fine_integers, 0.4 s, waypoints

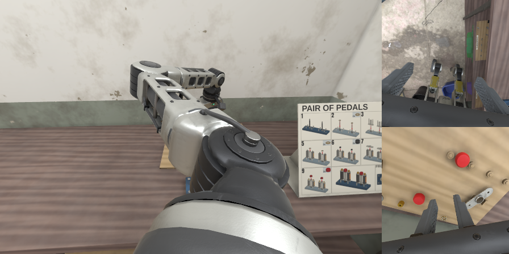R 168 -701 106, 15 -10 -98, 60 80 1, 29. L 452 109 357, 0 0 -100, 0 -100 0, 110. Base. Head -74 32. Camera 64 -86 455, 23 -82 -52, -96 -27 0
16764,-70075,10609,9301,28130,-769,2947,45184,10852,35735,31402,16,13,11000,0,0,0,-12989,5499

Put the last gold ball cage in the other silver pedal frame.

26138,-81031,5731,15210,24641,-2140,2947,45181,10845,35736,31409,18,11,11000,0,3,2,-12972,5499
